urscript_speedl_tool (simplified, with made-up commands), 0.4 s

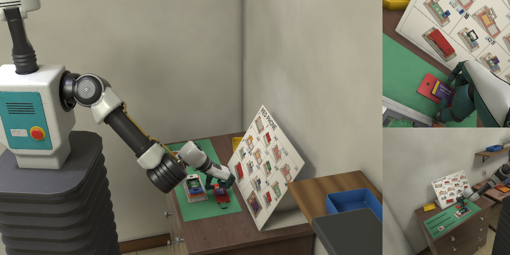R 47 1177 1518, 0 100 0, 98 0 18, 25, tips 16 19 106, 16 74 107, 7 44 74, -10 40 66, -22 40 59. Base. Camera 1196, -3 51 86, 100 5 0

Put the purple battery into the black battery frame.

speedl(in_tool([0.000, 0.001, 0.009, 0.00, 0.00, 0.00]), a=5)
rq_move(189)
set_thumb([0.000, 0.000, 0.000])
set_index([0.000, 0.000, 0.000])
set_middle([0.000, 0.000, 0.000])
set_ring([0.000, 0.000, 0.000])
set_little([0.000, 0.000, 0.000])
set_base([0.000, 0.000, 0.000])
